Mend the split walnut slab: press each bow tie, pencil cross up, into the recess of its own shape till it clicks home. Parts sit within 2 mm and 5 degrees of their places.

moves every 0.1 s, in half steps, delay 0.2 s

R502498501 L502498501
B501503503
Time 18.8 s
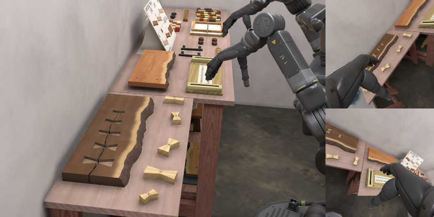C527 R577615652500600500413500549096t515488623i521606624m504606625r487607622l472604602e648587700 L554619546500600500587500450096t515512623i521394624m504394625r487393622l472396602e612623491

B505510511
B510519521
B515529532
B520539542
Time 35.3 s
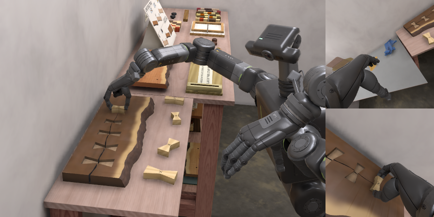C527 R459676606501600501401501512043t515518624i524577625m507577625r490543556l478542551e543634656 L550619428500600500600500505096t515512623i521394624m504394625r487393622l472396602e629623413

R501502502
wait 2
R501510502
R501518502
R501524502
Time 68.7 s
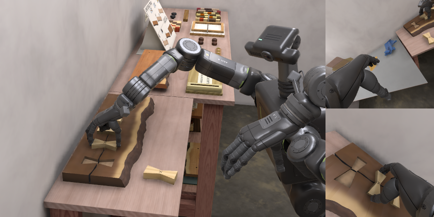C527 R455679542500600500401500510075t515503625i524594626m506594625r489543556l478542551e523621607 L550619428500600500600500505096t515512623i521394624m504394625r487393622l472396602e629623413

R501518502
R501522502
R501526502
hold
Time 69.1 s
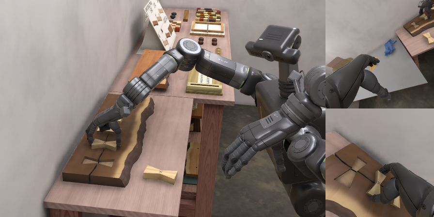C527 R455679542500600499401500510075t515503625i524594625m506594625r489543556l478542551e523621607 L550619428500600500600500505096t515512623i521394624m504394625r487393622l472396602e629623413

hold
R503512503
R503502503
R503496503501500498500
R503492503
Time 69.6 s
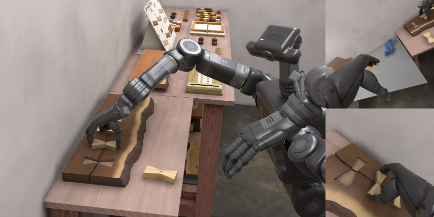C527 R455679542500600499401500510075t515503624i524594625m506594625r489543556l478542551e523621607 L551619428500600500600500505096t515512623i521394624m504394625r487393622l472396602e629623413

hold
R503492503
hold
hold
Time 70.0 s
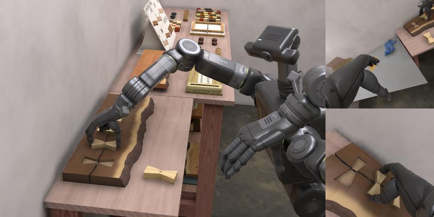C527 R455679542501600500401501510075t515503624i524594625m506594625r489543556l478542551e523621607 L550619428500600500600500505096t515512623i521394624m504394625r487393622l472396602e629623413

R503496503t502537495i499483501m500481498
Rt500513500i500494501m500493500
Rt500499500i500501500m500501500
R501494502t500498500i500501500
R502480501t500498500i500501500m500501500
R509464498t500498500i500502500m500501500
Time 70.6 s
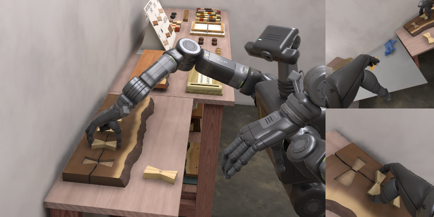C527 R455679542501600500401501510079t516502624i524596625m507596625r489543556l478542551e523621607 L550619428500600500600500505096t515512623i521394624m504394625r487393622l472396602e629623413

R531460483500504500500t500494500i500505500m500505500r500499501l500499501
R558468468500506500500t500489499i500508499m500510500r501497503
R581482449500508500500t500488498r500498506l501498505
R596492442500510500500t500493498i500504499r500499504l501499504e514464462
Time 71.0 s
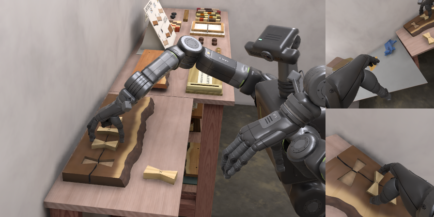C527 R457674542501600500401501511085t516498624i524599625m507598625r489542556l478541551e524618607 L550619428500600500600500505096t515512623i521394624m504394625r487393622l472396602e629623413

R603498436500510500500t500497499r500500503l501498504
R605498436500512500500r500500502l500500504
R606498435500510500500r500500502
R605500438500510500500r500500502
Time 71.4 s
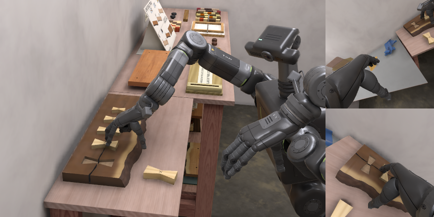C527 R476672529500600500402500518096t515487623i524606624m507606625r490540562l479539556e526612601 L550619428500600500600500505096t515512623i521394624m504394625r487393622l472396602e629623413

R598504443500510500500r500500502l501500501
R587512450501510498500r500500502l501500501e501512442
R563524463r500500502e487536455
R541534476501504498500e476556473
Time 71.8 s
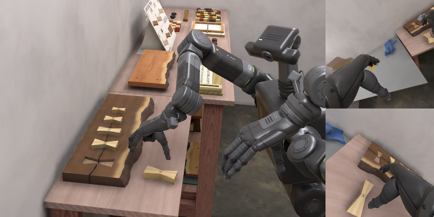C527 R495673517500600500403500525096t515487623i524606624m507606625r490540564l479539559e529608590 L550619428500600500600500505096t515512623i521394624m504394625r487393622l472396602e629623413

R519532490500502500500e480548482
R509522498e485536494
R502508501
hold
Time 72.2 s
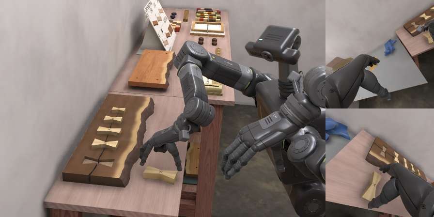C527 R502679512500600500404500527096t515487623i524606624m507606625r490540566l479539560e526616584 L550619428500600500600500505096t515512623i521394624m504394625r487393622l472396602e629623413

hold
hold
hold
R501506502
R501514502e492522498
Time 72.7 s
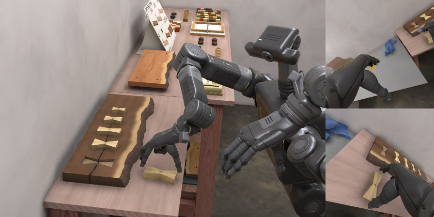C527 R502679512500600500404500527096t515487623i524606624m507606625r490540566l479539560e525618584 L550619428500600500600500505096t515512623i521394624m504394625r487393622l472396602e629623413

R502520501e488532497
R502520501e488534497
R501518502e490530497
R501514502e493524496
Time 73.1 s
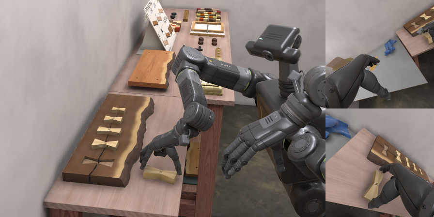C527 R502682512500600500404500527096t515487623i524606624m507606625r490540566l479539560e524621584 L550619428500600500600500505096t515512623i521394624m504394625r487393622l472396602e629623413

Re494520500
R501502502
hold
hold
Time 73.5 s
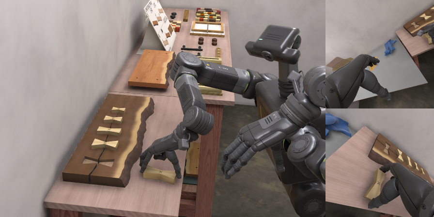C527 R502685512500600500404500527096t515487623i524606624m507606625r490540566l479539560e522626584 L550619428500600500600500505096t515512623i521394624m504394625r487393622l472396602e629623413

hold
Rt500503501i500497501m500499500
Rt500511502i500491501m500493500
Ri500486501m500488500
Rt500504501i500499500m500488500
Rt500524504i499492503m500493501r500500499l500500499
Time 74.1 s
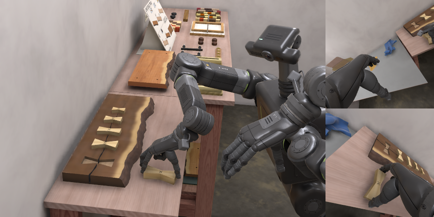C527 R502685512500600500404500527096t515490623i524602625m507603625r490540566l479539560e522626584 L550619428500600500600500505096t515512623i521394624m504394625r487393622l472396602e629623413

Rt501543502i498483504m499485501r500500497l500500497
Rt502556497i498474503m499478500
Rt502553497i498472503m500475499r500500497
Rm500475499r500500497l501501498
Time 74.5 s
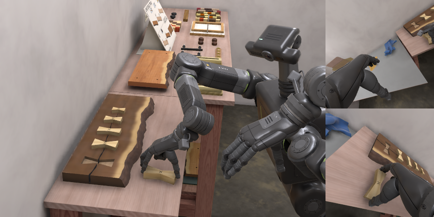C527 R502685512500600500404500527095t515492624i524603625m506602625r490540564l479539558e522626584 L550619428500600500600500505096t515512623i521394624m504394625r487393622l472396602e629623413

Rl501501498
R501498502r500500497l501501498
R501486502r500501497l500500498
R501470502
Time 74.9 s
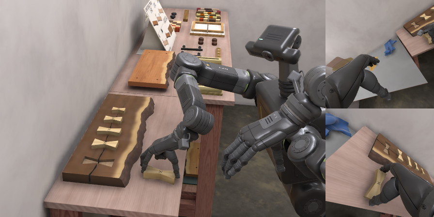C527 R502685512501600500404501527094t515493624i524603625m506602625r490540561l479540555e522626584 L550619428500600500600500505096t515512623i521394624m504394625r487393622l472396602e629623413

R493448502r500501497l500500498
R480432505500498500500
R452432510500494500500
R419448516500492500500t504552497r500501499l500501499
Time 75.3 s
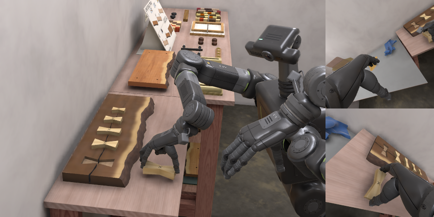C527 R501679512500600500404500527094t514493624i524602625m506602625r490541558l479540553e522624585 L550619428500600500600500505096t515512623i521394624m504394625r487393622l472396602e629623413

R396472520500490500500
R385488520499490502500
R381496521499490502500r499502499
R383498521499490502500
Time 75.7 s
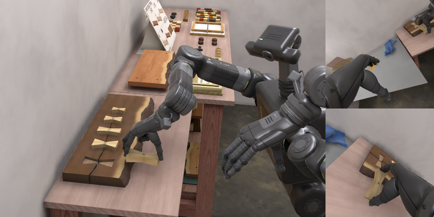C527 R486670515501600500402501522094t515493624i524602625m506602625r490542556l478541552e523621588 L550619428500600500600500505096t515512623i521394624m504394625r487393622l472396602e629623413

R389498521499490502500
R398498519499490502500
R415506515499492502500
R439518511499494502500
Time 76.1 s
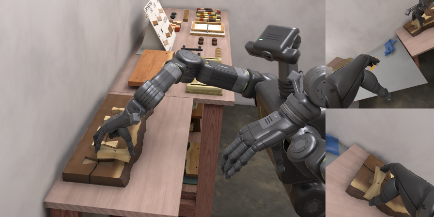C527 R466670518501600500401501516094t516493624i524602625m506602625r490543556l478542551e522625588 L550619428500600500600500505096t515512623i521394624m504394625r487393622l472396602e629623413

R466524506
R484520504
R498510501e497514495
Re498514499
